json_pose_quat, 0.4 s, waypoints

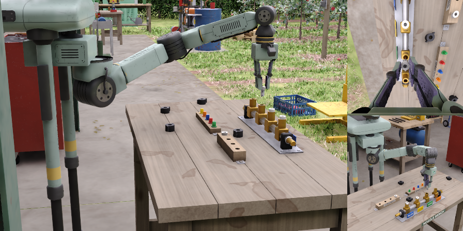R 821 128 173, 0 0 -100, -99 -15 0, 19. Base. Camera 473 -1619 518, 1 97 -26, 100 -1 -1
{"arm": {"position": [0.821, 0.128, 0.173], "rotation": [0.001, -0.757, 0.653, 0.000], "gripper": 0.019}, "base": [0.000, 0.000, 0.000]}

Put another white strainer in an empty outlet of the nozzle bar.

{"arm": {"position": [0.821, 0.128, 0.153], "rotation": [0.001, -0.760, 0.650, 0.000], "gripper": 0.014}}
